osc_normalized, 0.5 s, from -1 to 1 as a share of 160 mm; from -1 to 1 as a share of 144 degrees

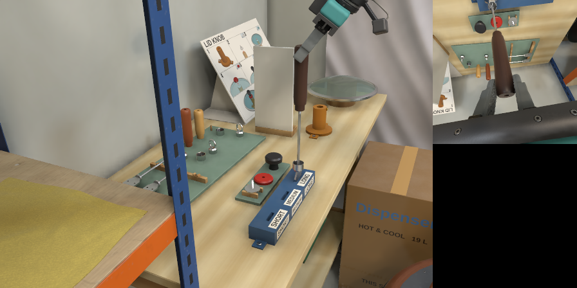R 467 185 329, 54 25 -80, -41 91 1, 28. Camera -19 897 545, 66 -61 -44, -70 -71 -6

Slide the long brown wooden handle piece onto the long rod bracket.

[-0.001, 0.002, -0.199, 0.000, 0.000, 0.000, 0.99]
